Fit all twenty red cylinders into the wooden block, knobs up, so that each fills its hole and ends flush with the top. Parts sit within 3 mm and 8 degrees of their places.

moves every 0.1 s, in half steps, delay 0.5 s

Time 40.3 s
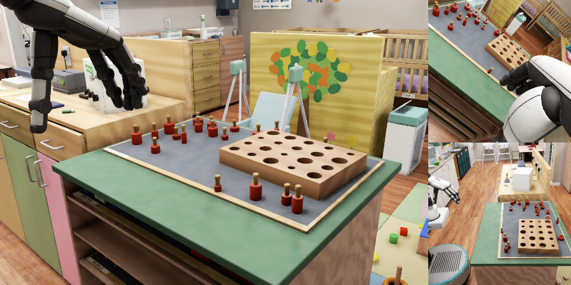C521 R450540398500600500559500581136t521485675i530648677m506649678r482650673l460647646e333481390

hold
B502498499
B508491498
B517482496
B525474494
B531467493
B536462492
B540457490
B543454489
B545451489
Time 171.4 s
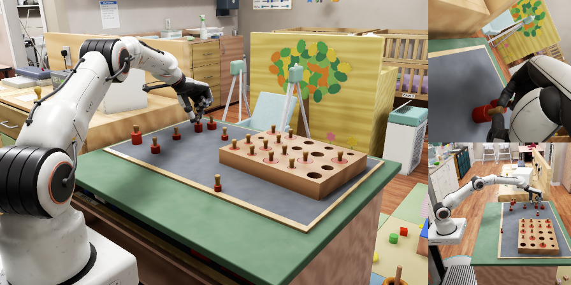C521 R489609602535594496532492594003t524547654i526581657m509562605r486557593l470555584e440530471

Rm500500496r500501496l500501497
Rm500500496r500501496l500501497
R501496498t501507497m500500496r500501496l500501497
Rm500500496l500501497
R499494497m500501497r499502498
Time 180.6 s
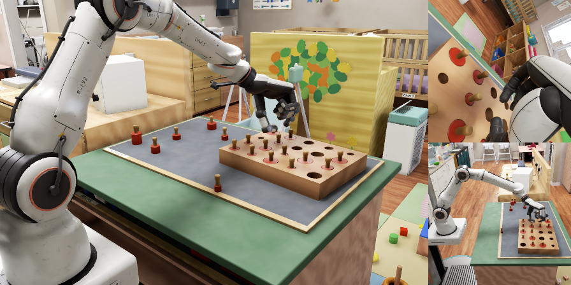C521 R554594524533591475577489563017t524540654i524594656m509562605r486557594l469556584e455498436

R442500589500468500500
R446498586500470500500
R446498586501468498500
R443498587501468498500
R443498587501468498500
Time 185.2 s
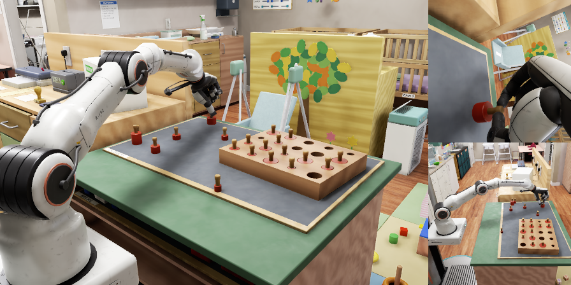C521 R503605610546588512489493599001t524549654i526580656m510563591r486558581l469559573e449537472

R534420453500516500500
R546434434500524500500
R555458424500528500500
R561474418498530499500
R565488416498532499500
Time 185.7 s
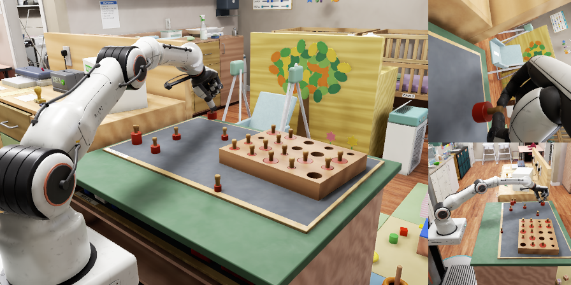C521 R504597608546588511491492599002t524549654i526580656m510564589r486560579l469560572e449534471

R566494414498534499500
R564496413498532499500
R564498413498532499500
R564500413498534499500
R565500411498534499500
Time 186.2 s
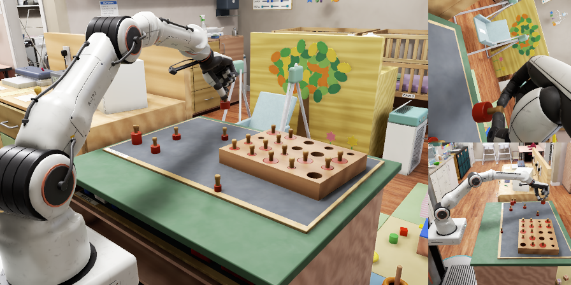C521 R518584590548588501514491599002t524549654i526580656m510564589r485561579l469560572e449517460

R565500411498532499500
R566500414498532499500
R566500414498534499500
R567500412498534499500
R564500413498532499500
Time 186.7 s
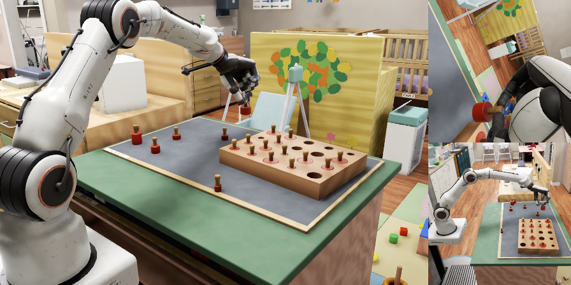C521 R536584566546588488543490590002t524549654i526580656m510564589r485561579l469560572e451508451

R565500411498532499500
R563500415498532499500
R566502414498534499500
R566506414498534499500
R564510413497532501500
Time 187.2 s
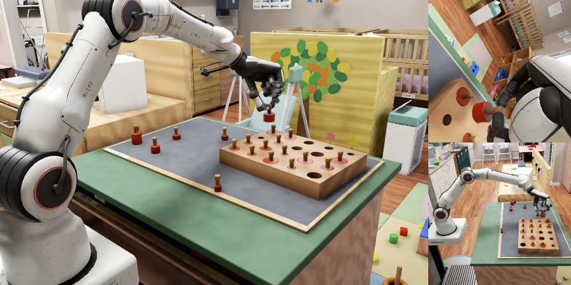C521 R553584542540588475567490573002t524549654i526580656m510564589r485561579l469560572e455504445

R562520416498530499500
R557534425498528499500
R541544443498522499500
R523544467498512499500
R507530488
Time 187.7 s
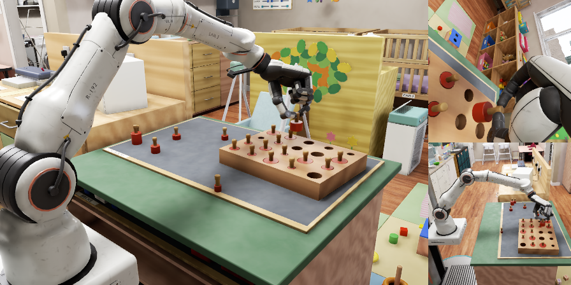C521 R570585518530588464586490549002t524549654i526580656m510564589r485561579l469560572e461504442

R500514496498502499500
hold
R498498499
hold
hold
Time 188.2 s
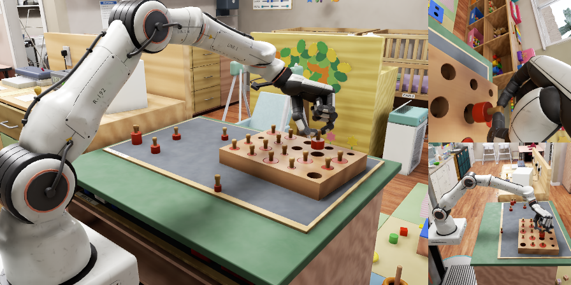C521 R581594503523588459594491532002t524549654i526580656m510564589r485561579l469560572e468509441

hold
R499498502
hold
hold
hold
R499504497
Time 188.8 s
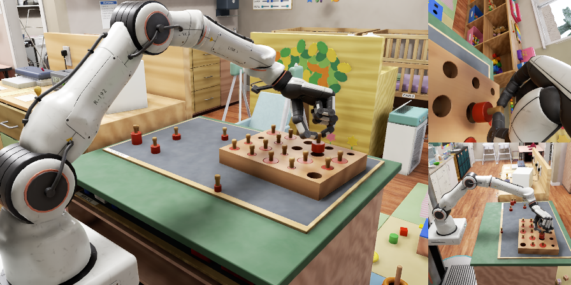C521 R581595503523588458594490532002t524549654i526580656m510564589r485561579l469560572e468510442

R499508497498500499500
R499510497
R498508499
R499510497
R499510497
R499514497
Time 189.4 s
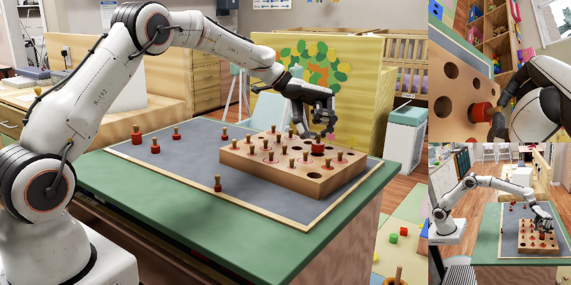C521 R581596503523588458594490532002t524549654i526580656m510564589r485561579l469560572e469510442

R498516499
R498518499
R498518499
R499514497
R499508497t502507497
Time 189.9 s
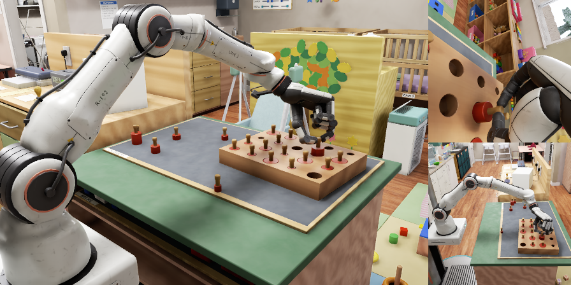C521 R581599503523588458594490532002t524549654i526580656m510564589r485561579l469560572e469511443

hold
hold
hold
R500500500t500503499i500497499
Rt499500500i500499500
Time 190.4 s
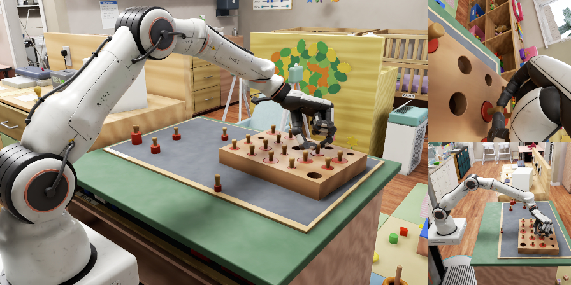C521 R581604503523588458594490532002t524549654i526580656m510564589r485561579l469560572e470513444

R498500499t500499500i500501500
Rt500498500i500502500
Rt500498500i500502499
R499496497t500497500i499503500
R498478499t500492500i499510499m500498506r500498505l501498505
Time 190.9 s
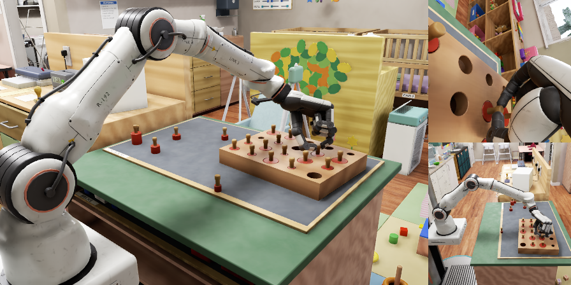C521 R581605503523588458594490532002t525549654i526581657m510564589r485561579l469560572e470513444

R493458500500498500500i499510500m500497510l500498504
R463452510502492501500t499496501m499497511r500498510l501497508
R431460520501484503500m499500509r500498507l500499505
R409470528501480503500m499501506r500500505l500500504
R403484531502480504500m500501504r500500503l501500502
R397494532502478504500r500500503l501500502
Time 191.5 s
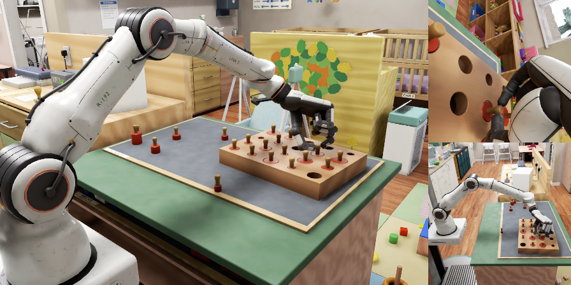C521 R581603503523588458594490532010t525544654i525586656m510563590r485560580l469559573e470512444

R398496530502478504500m500500502l501500502
R398498530502478504500r500499502l500500502
R400500532501478506500
R400500532501478506500l501499501
R399498533503478507500l501499501
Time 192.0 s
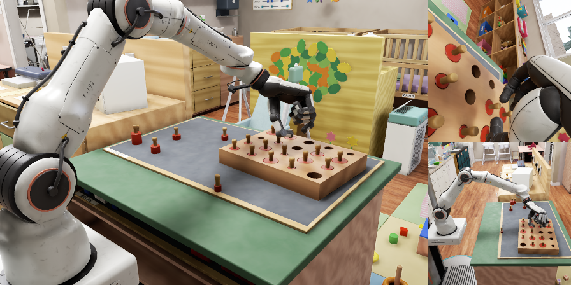C521 R563594510528588463589491545017t524540655i524593656m509561604r486558591l469557581e458501438

R400498532503478507500
R401500530501478506500
R401500530502478504500
R400500532504478505500
R399500533503478507500
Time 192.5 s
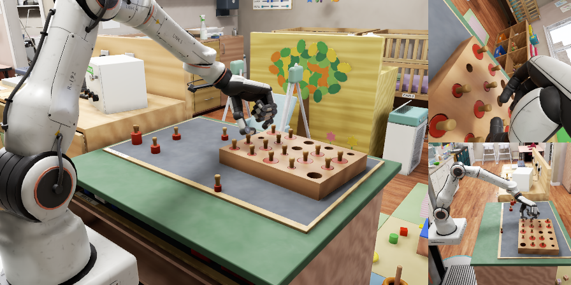C521 R536594519533589470577492563016t524540655i524594656m509561605r486557594l469556584e445492432

R400498532501478506500
R401498530501478506500
R403498531504478505500
R400500532504476505500
R400502532501476506500
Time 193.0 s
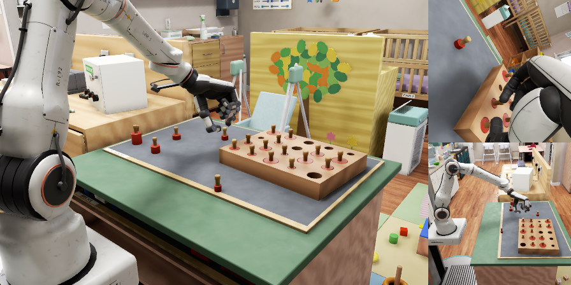C521 R509594529536591480562492578016t524540655i524594656m509561605r486557594l470556584e436488427

R403504531501478506500
R403510531503478507500
R412520527504480505500
R421530524502482504500
R447536516501488503500
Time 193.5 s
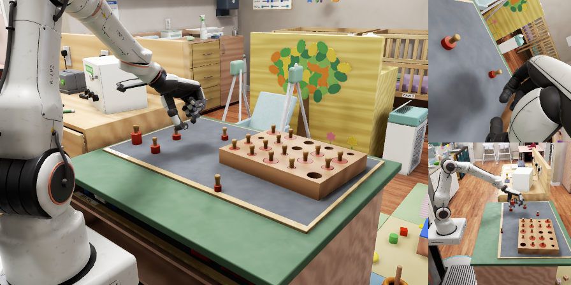C521 R481594539537592489545492589016t524540655i524594656m509561605r486557594l470556584e429486424

R474534507501494503500
R492522502
hold
hold
hold
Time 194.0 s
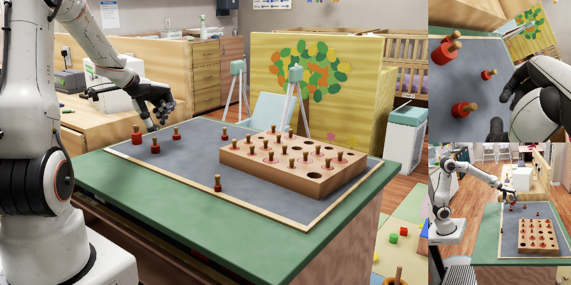C521 R457599547536593498527492596016t524540655i525594656m509561605r486557594l470556584e425487426

hold
hold
R502496497
hold
hold
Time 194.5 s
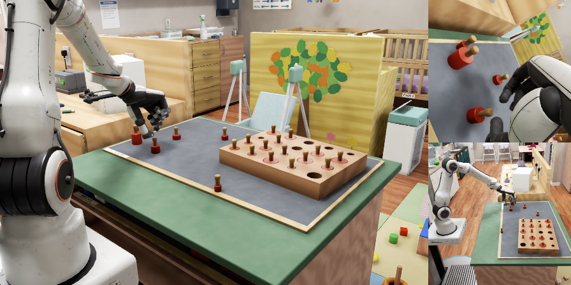C521 R453604549535594499524492597016t524540655i525594656m509561605r486557594l470556584e424488429

hold
R501510498t500505500i500495500
R502520501
R502526501i500495500
R501524498t500502500i500495500
R500518496i500495500
R499510497t500502500i501495500
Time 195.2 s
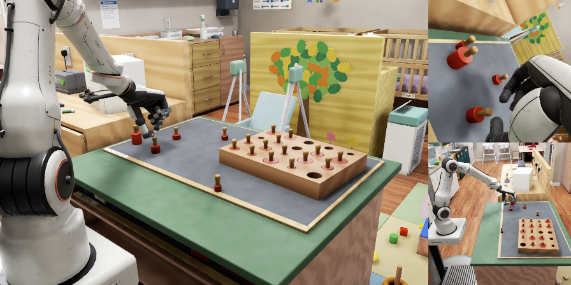C521 R453604549535594499524492597016t524540655i524593656m509561605r486557594l470556584e425488429

Rt500503500i501495500
R499500497t500504500i501495500
Rt500504500i500495500
Rt500499499i500499499
Rt500501498i500497498m500501499r500500499l500500499
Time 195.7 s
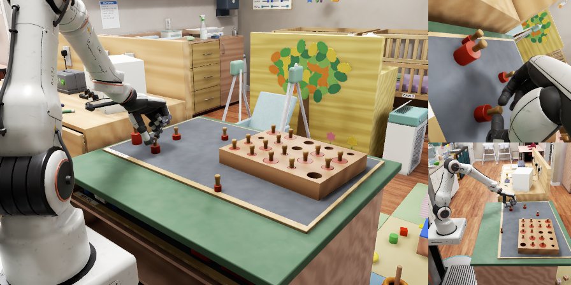C521 R453610549535594499525492597007t524545655i525586657m509561605r486557594l470556584e425489432

Rt501505497i501495496m500500496r500500496l500501497
R501492498t501507497i501493497m500500495l501501496
R501484498m500500495r500500496l501501496
R501472498t501507498i501494498m500500495r500500496l501501497
R499468497m500500496r500501496l501501497
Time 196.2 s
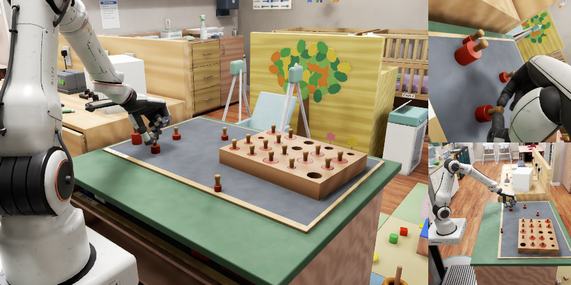C521 R453611549535594499524492597003t524548655i526582657m509561605r486557594l470556584e425490433

R499478497t501508497i501494497m500500496r500501496l500501497
Rm500500496r500501496l500501497
R501498498m500500496r500501496l500501497
Rm500500496r500501496l500501497
R502494497
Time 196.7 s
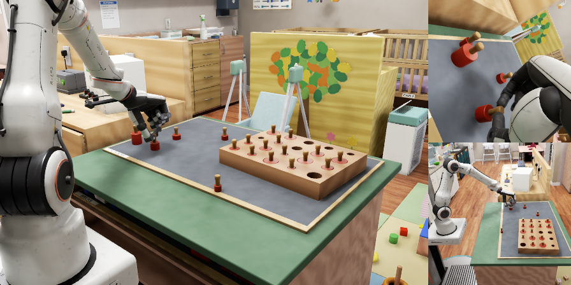C521 R453607549535594499524492597001t524549654i526580656m509562598r486557588l470557579e425489431

R502478497m500501497r500502498l500501498
R508456495
R521434492502506501500m500502498r499502498
R542424486500510500500
R565432479500516500500
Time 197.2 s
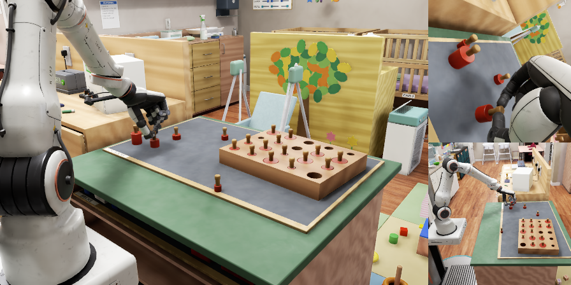C521 R453605549535594499524492597001t524549654i526580656m509562592r486558582l469559574e425488430

R583446477500522500500
R597464474500526500500
R600478473498526499500
R602490472498526499500
R605496472499528497500
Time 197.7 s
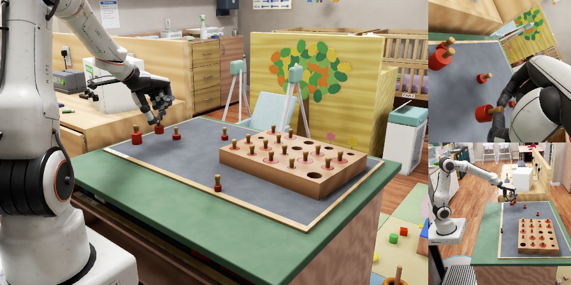C521 R460591547535594498529491595002t524549654i526580656m509564589r486560580l469560572e425486424

R604500471499528497500
R605500469499528497500
R604500471501526498500
R604498471501526498500
R602498472499526497500
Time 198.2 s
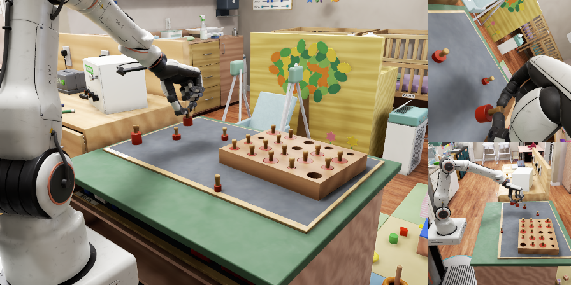C521 R486584540532594489551492586002t524549654i526580656m509564589r485560580l469560572e430485422

R602498472499526497500
R605500472499528497500
R606500470500528496500
R604500471500526496500
R604500471499526497500
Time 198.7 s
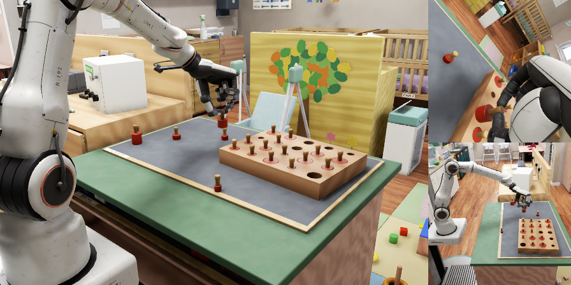C521 R514584532528594481571493570002t524549654i526580656m509564589r485560580l469560572e437488427

R604506473499528497500
R601514474499526497500
R594528474499524497500
R583540477500520496500
R552544485500514496500
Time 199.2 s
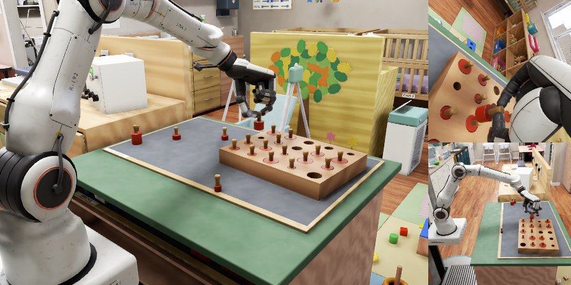C521 R543584524523594474587493549002t524549654i526580656m509564589r485560580l469560572e448494434

R523538493
R507522497
R501508498499500497500
hold
hold
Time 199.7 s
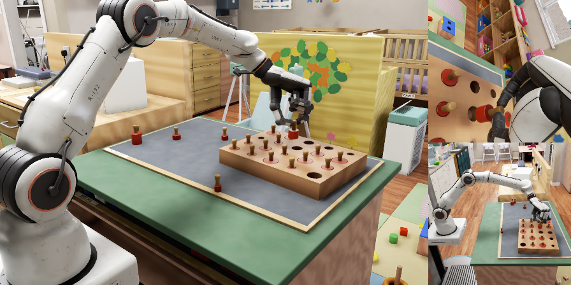C521 R567591517516594470595493529002t524549654i526580656m509564589r485560580l469560572e462506443

hold
hold
hold
R498498499
hold
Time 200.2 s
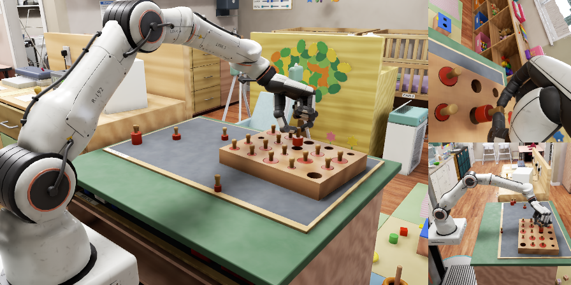C521 R569596517517594469596491527002t524549654i526580656m509564589r485560580l469560572e464509445

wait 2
R499504497
R499508497
R499510497
R498508499
R498510499
R499510497
R499514497
R499516497
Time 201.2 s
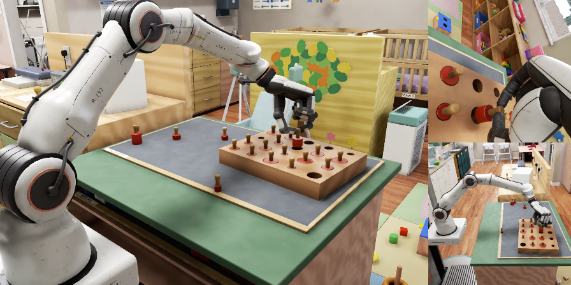C521 R569597517517594469596491528002t524549654i526580656m509564589r485560580l469560572e464509445

R498520499
R498518499
R499514497
R499506497
R499502497
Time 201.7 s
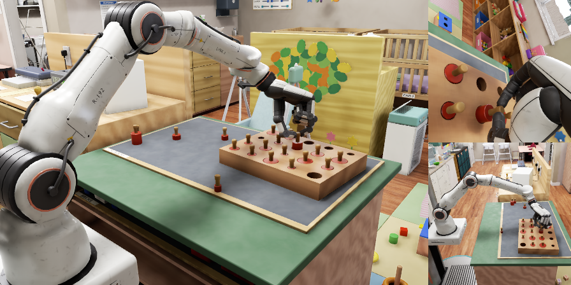C521 R569600517517594469596491528002t524549654i526580656m509564589r485560580l469560572e465510445

hold
hold
hold
Rt501504499i500497499
R500500500t501500500i500499500
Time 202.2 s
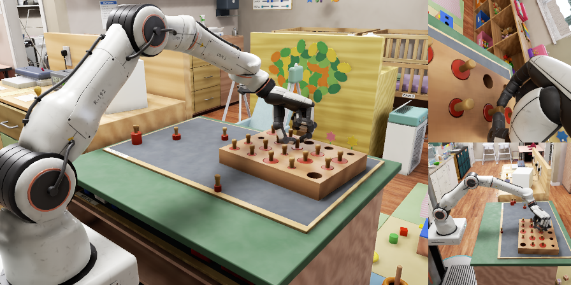C521 R568605517517593469596491528002t524549654i526580656m509564589r485560580l469560572e465511446

Rt500499500i500501500
Rt500498500i500502500
Rt500498500
R499496497t500497500i500503500
R498476496t500492500i499509500m500498506r500500504l501497503
R494458494500504500500i498510500m500497510r500498505l500498504
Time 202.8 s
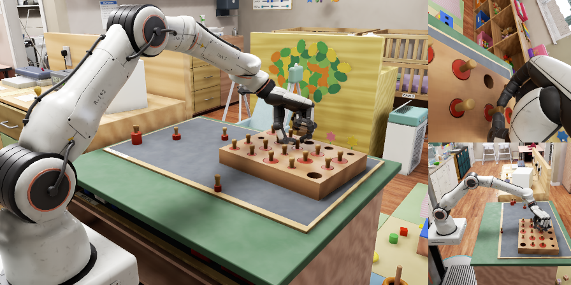C521 R569605517517594469596491528003t524548654i526581657m509564589r485560580l469560572e466511446

R479454484500516500500i499508500m500498512r501496506l501497508
R463466472500530500500t500499500m500500509r500498508l501499505
R453478466500536500500i500501500m500501506r500500506
R450488466499538502500m500501504r500501505l500500502
R450492466496538502500r500500503l500500502
R450494466497538501500r500500503l500500502
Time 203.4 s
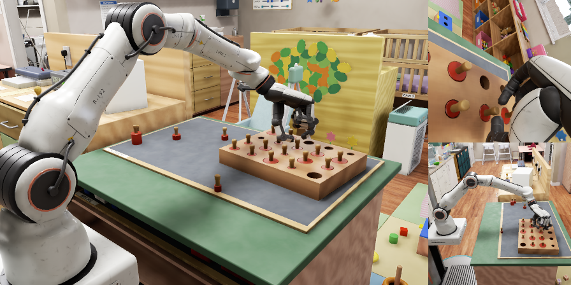C521 R568601517517594469596491526014t524541654i525590657m509562594r486559583l469558575e465510445

R450496466499538502500l501500502
R451496465498540503500l501500502
R451498465496538502500
R451500465496538502500l500499501
R451500465499540502500l500499501
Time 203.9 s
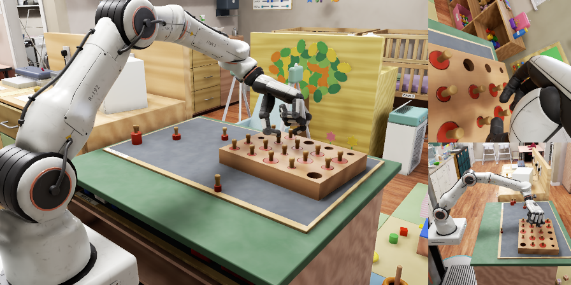C521 R556595508507594466599491495017t524539654i524594657m509562605r486557592l469556581e460507445

R451500465499538502500
R451500465498538503500
R451500465498540503500
R451502465498538503500
R451502465498538503500
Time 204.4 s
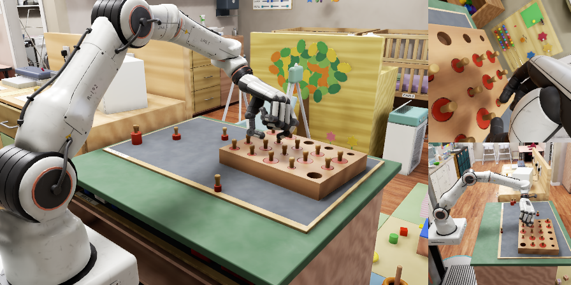C521 R542594499494594466591491460017t524540654i524594657m509562605r486558594l470556584e458507446

R451502465496538502500
R453502466498538503500
R451504465499538502500
R452506463499538502500
R450512464498540503500
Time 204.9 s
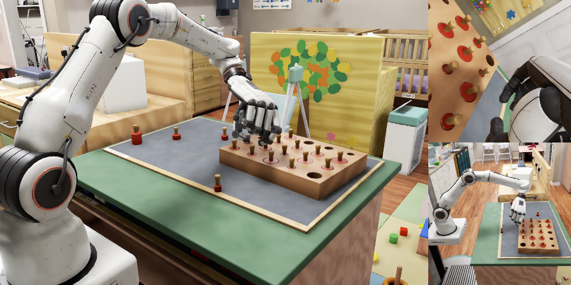C521 R528594491483594471572492431017t524540654i524594657m509562605r486558594l469555584e458506446

R451516465498538503500
R453524466498538503500
R456532468499534502500
R470536476499524502500
R482536487499514502500
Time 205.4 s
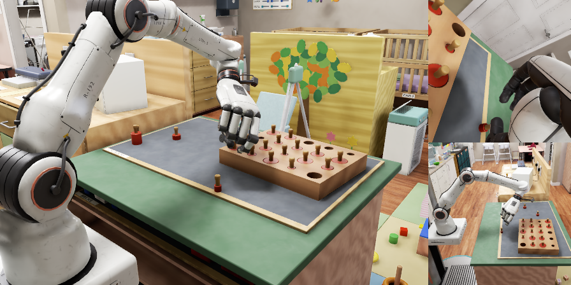C521 R515595482474594479543492410017t524540654i524594657m509562605r486558594l469555584e457503443

R493524493
hold
hold
hold
R503506495t501503500i500497500
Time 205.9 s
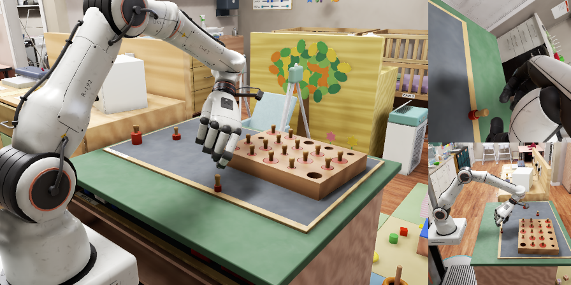C521 R503603475468594488513492401017t524540654i524594657m509562605r486558594l469555584e458501439

R505516492t501505500i501495500
R503524492
R500526496i500495500
R499520497i500495500
R498510499t500501500i500495500
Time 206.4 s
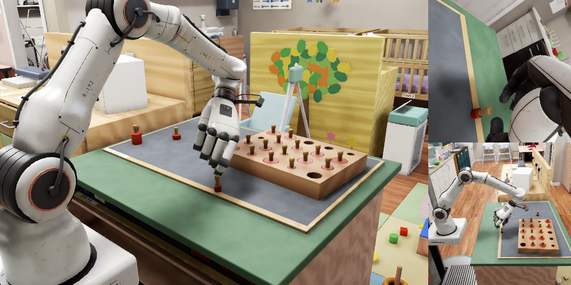C521 R502606475467594488511492401017t524540654i524594657m509562605r486558594l469555584e458502440

Rt500503500i501495500
R499500497t500504500i501495500
Rt500504500i501495500
Rt500504500i501495500
Rt500501499i500498498
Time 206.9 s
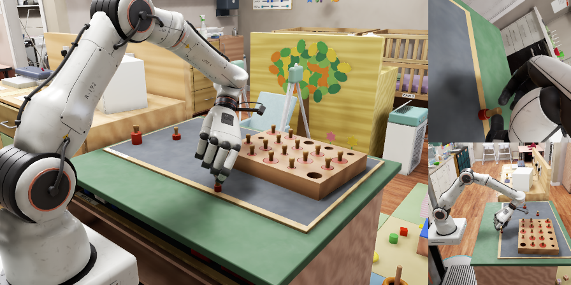C521 R503612474466593488511491401009t525545654i525587657m509562605r486558594l469555584e460504441

R500498500t500503498i500496497m500500497r500500497l501501497
R500492500t501506497i501494496m500499495r500500496l501501496
R499484497t501507497r500500496
R499474497t501508497i501493497m500500495r500500496l501501496
R499470497m500500495r500500496
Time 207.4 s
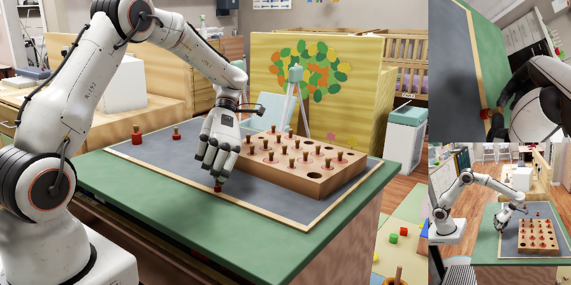C521 R503612473467594488511492401003t524548655i526581658m509562605r486558594l469555584e460504441

R498480499r500500496l501501497
Rm500500496r500501496l500501497
Rm500500496r500501496l500501497
R499498497
Rm500501496r499501496l500501497
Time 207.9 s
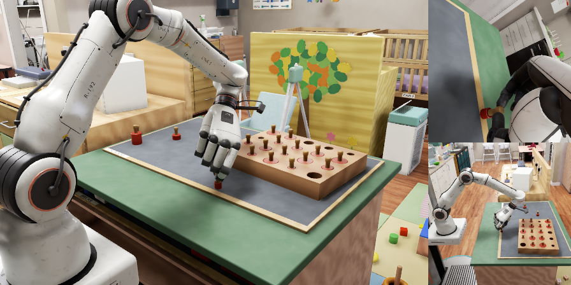C521 R503609474467594488511492401001t524548654i526580656m509561600r486558589l470557580e459503440

hold
R501488498
R503468499m500501498r500502499
R517444503502492501500
R535426508502482501500
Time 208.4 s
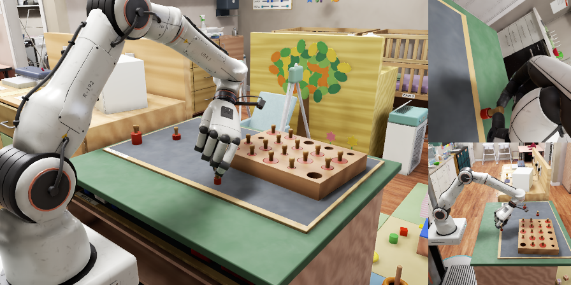C521 R503607474467594488511492401001t524548654i526580656m509562593r486558583l470558575e459502440

R553428514500472500500
R568444519498466499500
R573466522500462500500
R576478522500460500500
R577486520501460498500
